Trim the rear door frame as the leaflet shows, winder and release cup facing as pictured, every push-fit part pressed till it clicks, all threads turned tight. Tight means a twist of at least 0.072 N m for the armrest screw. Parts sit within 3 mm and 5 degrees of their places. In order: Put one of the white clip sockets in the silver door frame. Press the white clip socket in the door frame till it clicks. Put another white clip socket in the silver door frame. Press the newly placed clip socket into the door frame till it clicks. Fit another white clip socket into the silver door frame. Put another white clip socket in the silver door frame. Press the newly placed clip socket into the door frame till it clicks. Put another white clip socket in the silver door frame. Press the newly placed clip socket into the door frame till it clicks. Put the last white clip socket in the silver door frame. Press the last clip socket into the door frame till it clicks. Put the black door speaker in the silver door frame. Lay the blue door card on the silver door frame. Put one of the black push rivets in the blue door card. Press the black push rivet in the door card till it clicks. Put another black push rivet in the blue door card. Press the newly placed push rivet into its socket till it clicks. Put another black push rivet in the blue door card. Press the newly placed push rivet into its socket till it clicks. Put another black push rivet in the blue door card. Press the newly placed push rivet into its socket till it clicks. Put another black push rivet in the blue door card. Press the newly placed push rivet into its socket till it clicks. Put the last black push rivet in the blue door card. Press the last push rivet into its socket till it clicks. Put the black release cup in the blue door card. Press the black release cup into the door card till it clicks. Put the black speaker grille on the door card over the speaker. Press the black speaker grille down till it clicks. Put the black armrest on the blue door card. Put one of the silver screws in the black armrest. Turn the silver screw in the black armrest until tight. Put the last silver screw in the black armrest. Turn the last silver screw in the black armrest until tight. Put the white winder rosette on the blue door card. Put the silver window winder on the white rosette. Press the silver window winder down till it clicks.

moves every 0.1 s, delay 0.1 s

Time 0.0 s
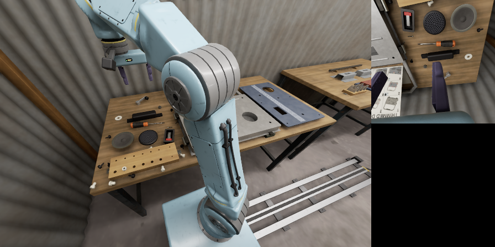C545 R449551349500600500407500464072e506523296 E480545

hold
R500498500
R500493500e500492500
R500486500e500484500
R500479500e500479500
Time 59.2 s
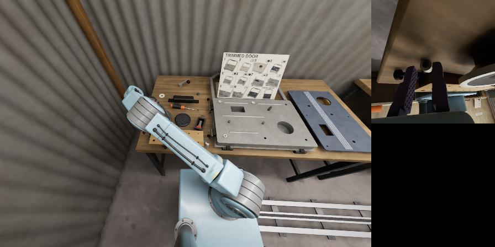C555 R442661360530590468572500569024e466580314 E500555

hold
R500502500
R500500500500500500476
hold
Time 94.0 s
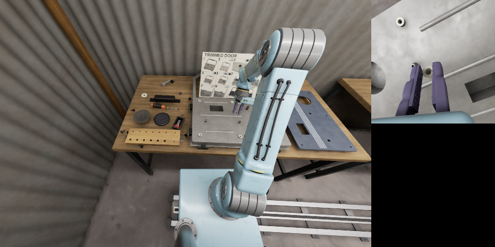C555 R573630359486582444403500524016e561537327 E500555

R567499482479491504500
R565500483480491503500
R563501483482491503500
R562503484483492502500
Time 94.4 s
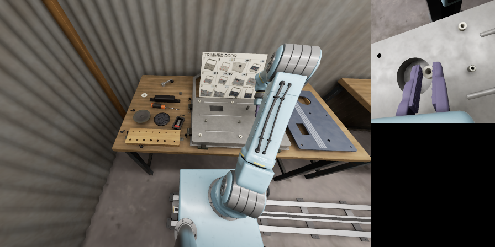C555 R602630352490561421401499512016e575550336 E500555

R556507485485493501500
R550510485487493500500
R541514483490494500500
R526518481494496500500
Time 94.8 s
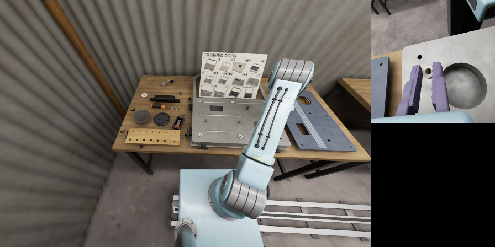C555 R623634345497545411400500503016e584562341 E500555

R513519483497498500500
R504515487
R500510492
R499505497500499499500
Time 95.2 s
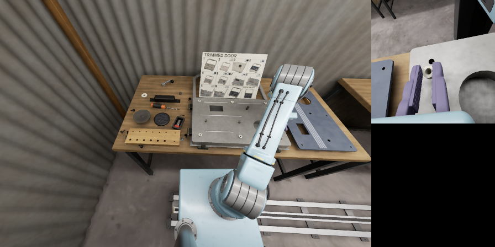C555 R627640340498542409400500502016e587564341 E500555

hold
hold
R500499500
hold
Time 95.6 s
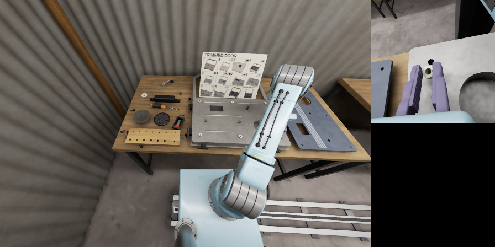C555 R627641339499542409400500501016e587564341 E500555

hold
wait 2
R499501493
R499502486
R500502482
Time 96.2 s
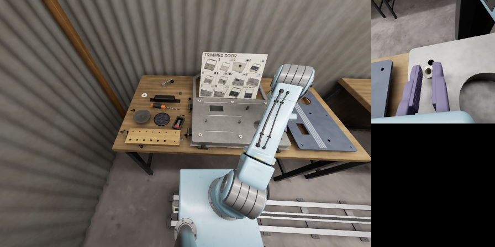C555 R627641338499542409400500501016e587564341 E500555

R500503484
R500504490
R500505497
R500508500
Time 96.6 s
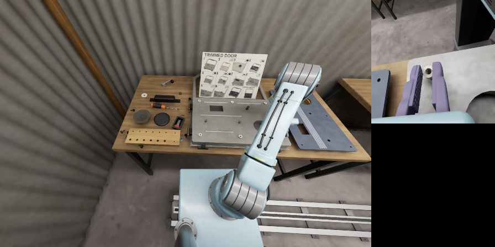C555 R627642332499542409400500501016e589562339 E500555

R500510500
R500509500
R500505500e505503499
R500502500
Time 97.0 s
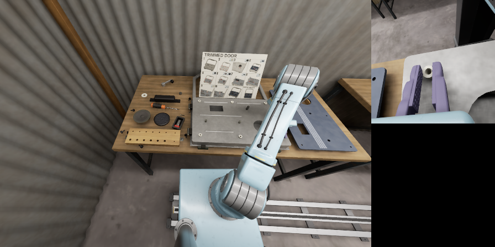C555 R627646332499542409400500501016e589564340 E500555

R500501500
hold
hold
R500501500500500500510
R500501500500500500508
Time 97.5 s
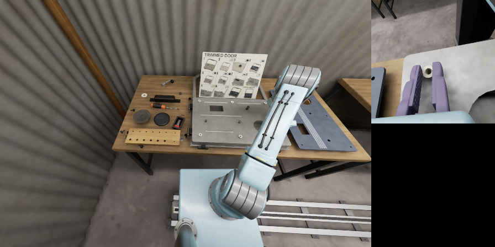C555 R627646332499542409400501501016e590564340 E500555

R500501500
hold
R499497499502500500500
R498493498506500500500
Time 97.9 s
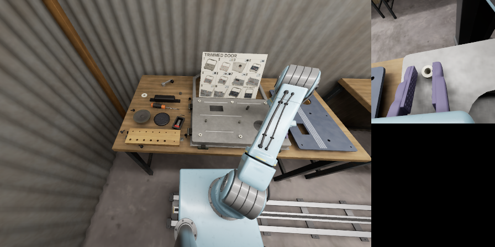C555 R627646332499542409400501501024e590564340 E500555

R498491498507501500483
R499492500
R499497501
R500503500
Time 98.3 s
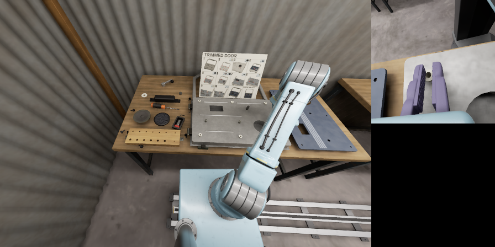C555 R626643332498548413400500502004e590559336 E500555

R500507499
R500509500
R500508500
R500508501
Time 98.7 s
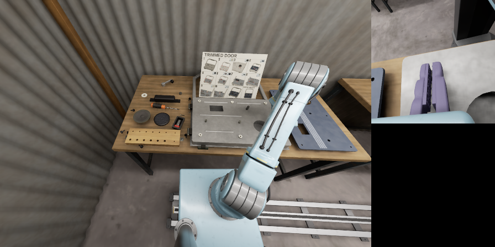C555 R626646331498548412400500502003e591560337 E500555

R500509501
R500510500501499501500
R500509501
hold
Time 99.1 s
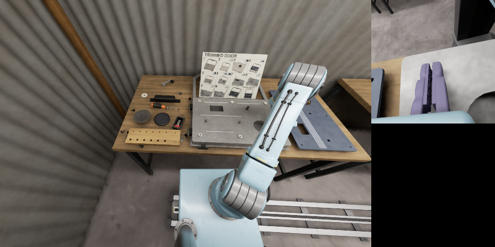C555 R626646332498547412400501502003e591561338 E500555

hold
R500500501
R498492501502499501512
R484485502504495500500
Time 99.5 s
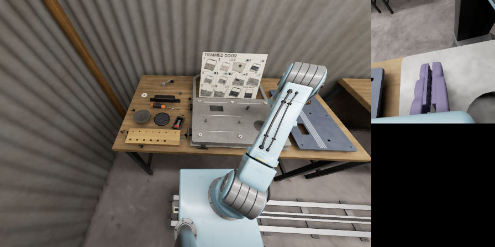C555 R626645331499547412400500502004e590561337 E500555

R467483504507490498522
R450489506509486496500
R441497507510484496500
R434500508511482496500
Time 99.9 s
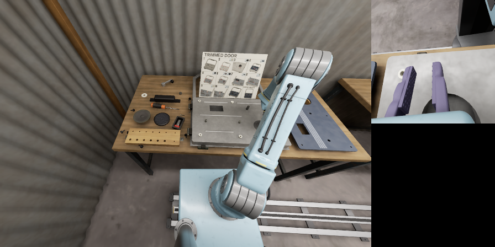C555 R609640333514556419401505486026e579549333 E500555

R434500508511482496500
R434500509512483496500e460478487
R435500509512483497500
R434500509512483497500
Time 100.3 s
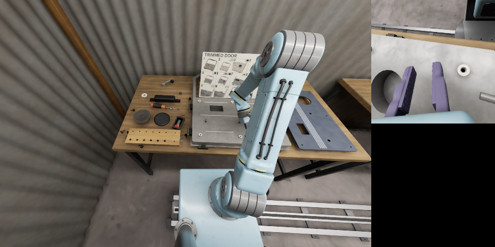C555 R577640336540569440410516458026e556535325 E500555

R433500509512484497500
R433500509512484498500
R435500509512485498500
R432500509512485498500
